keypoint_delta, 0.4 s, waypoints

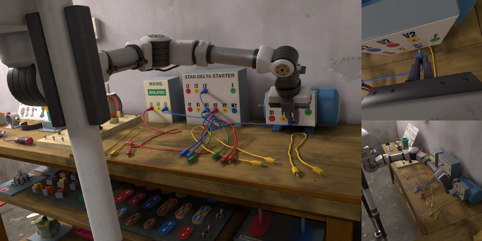R 322 279 897, 26 86 44, 86 1 -52, 10. Base. Camera 343, -3 26 96, 99 11 0

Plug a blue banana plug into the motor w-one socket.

R504501507508500495491499505 B500500500
